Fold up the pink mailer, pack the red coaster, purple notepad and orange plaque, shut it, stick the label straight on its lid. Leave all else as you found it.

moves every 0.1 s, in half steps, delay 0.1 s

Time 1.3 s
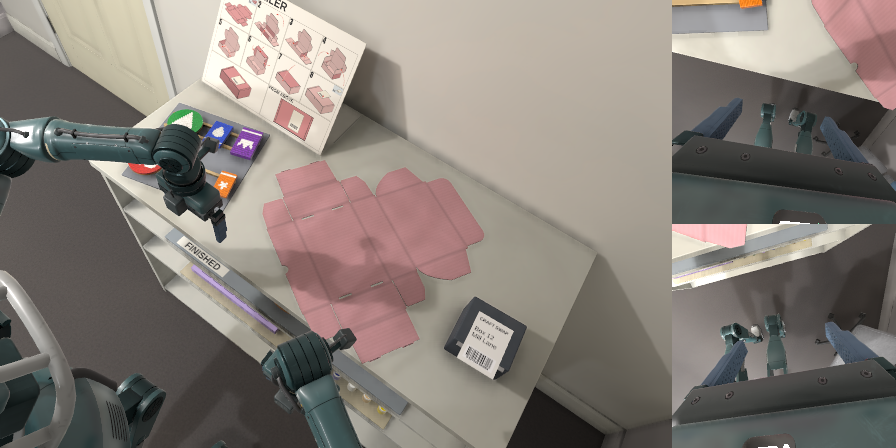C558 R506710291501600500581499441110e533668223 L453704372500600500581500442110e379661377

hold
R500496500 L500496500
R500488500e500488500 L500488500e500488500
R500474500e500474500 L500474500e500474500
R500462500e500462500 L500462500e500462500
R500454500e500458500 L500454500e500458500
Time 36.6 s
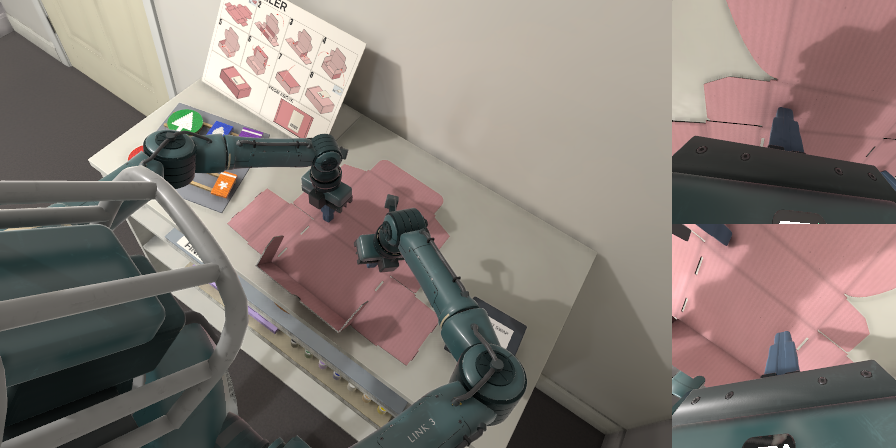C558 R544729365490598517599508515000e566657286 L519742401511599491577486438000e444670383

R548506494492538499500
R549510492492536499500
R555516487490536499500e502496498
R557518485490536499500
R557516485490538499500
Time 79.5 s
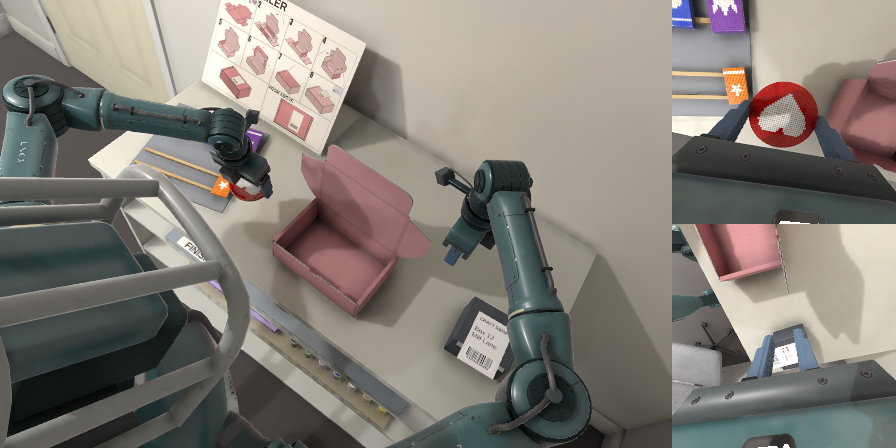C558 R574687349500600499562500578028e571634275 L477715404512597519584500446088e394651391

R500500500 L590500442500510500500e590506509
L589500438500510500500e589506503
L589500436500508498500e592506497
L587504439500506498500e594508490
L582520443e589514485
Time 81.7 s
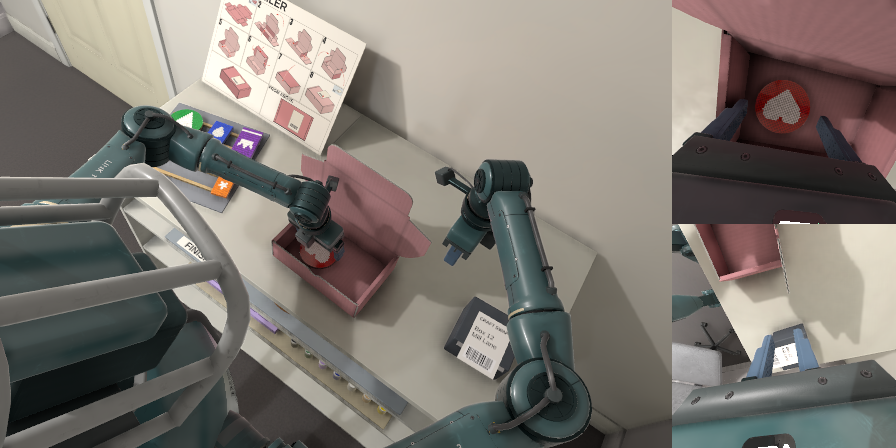C558 R574687349500600499562500578028e571633275 L514725379514597518579500438097e434657390

L437446544
L421474558500498500500
L413490565500496500500
L414498571498492502500e410488505
L417502575498488502500
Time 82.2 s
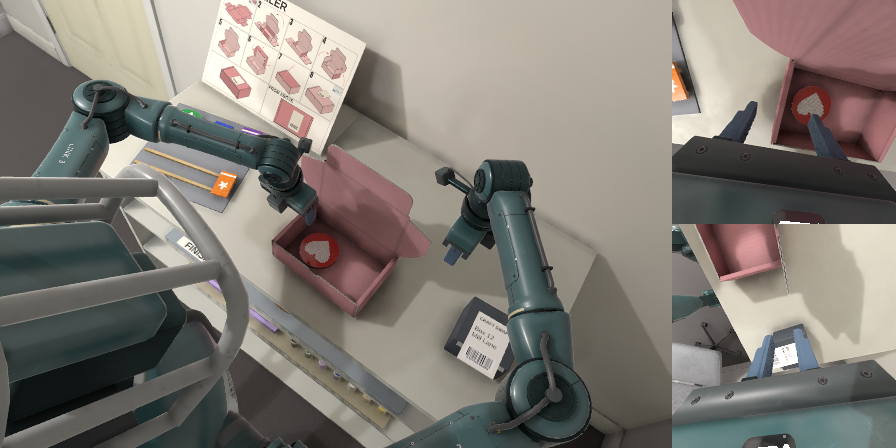C558 R574687349500600499562500578028e571634275 L497715391514597518579499439072e416653393

L423504580500486500500
L428508586500484500500
L443512594500484500500
L458518598500484500500
L465522603500482500500e500504500
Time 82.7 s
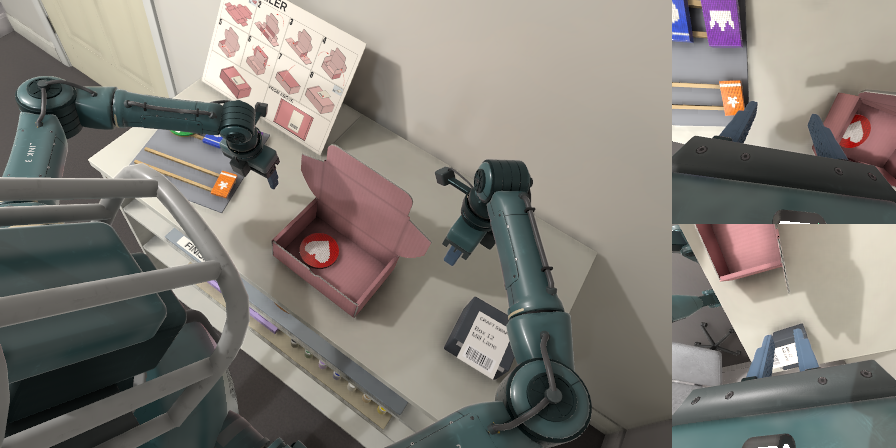C558 R574687349500600500562500578028e571634275 L477717413512598519587499450072e398653392

L471522604502482500500e512502502
L473522606502482500500
L475524604500482500500
L478522596502484500500
L482518579502488500500
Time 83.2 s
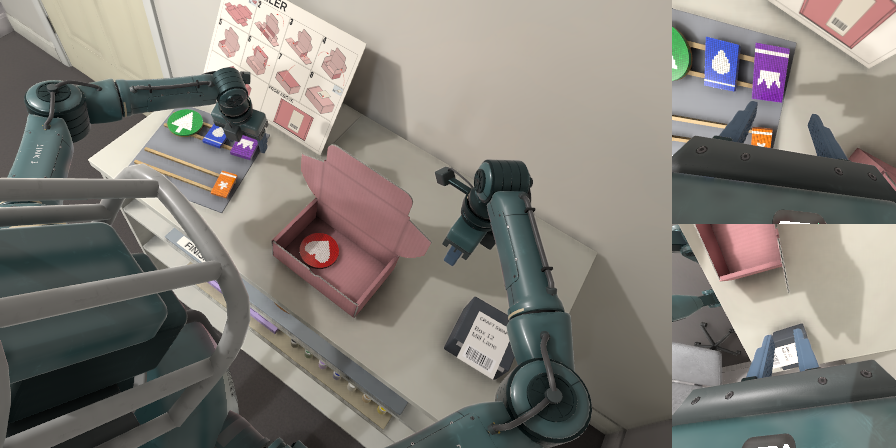C558 R574687349500600500562500578028e571634275 L469723442508598520594499466072e402655392

L489510544502492500500
L498502514
hold
hold
hold
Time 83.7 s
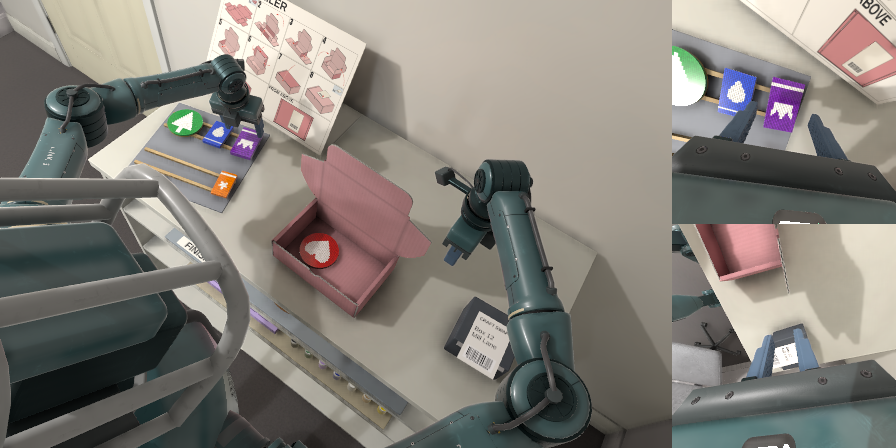C558 R574687349500600500562500578028e571634275 L466725453507597521596499472072e407657393

hold
L500518502
L502538504
L502546504
L502542502
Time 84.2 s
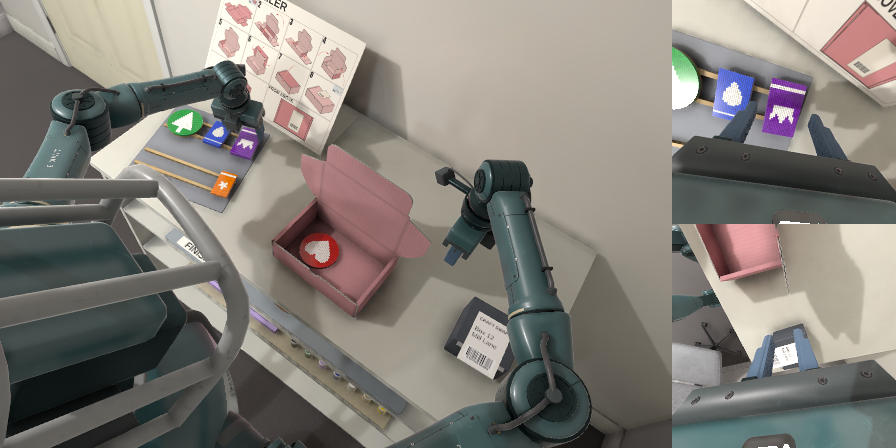C558 R574687349500600499562500578028e571634275 L466731453507597521596499472072e408659392

L500538502
L500532502
L502520500
hold
L500500500
